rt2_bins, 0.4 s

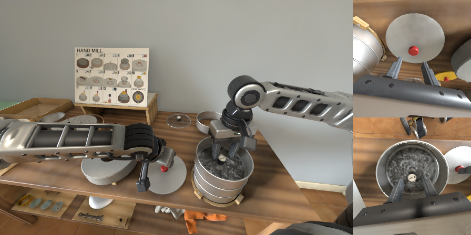R 290 -275 143, 0 0 -100, 28 96 0, 46. L 391 -103 78, 31 -32 -90, 72 70 0, 52. Base. Camera 121 -36 453, 76 -34 -56, -40 -91 0

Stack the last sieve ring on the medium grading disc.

0 171 114 156 128 128 128 194 128 128 128 128 128 128 135 128 128 128
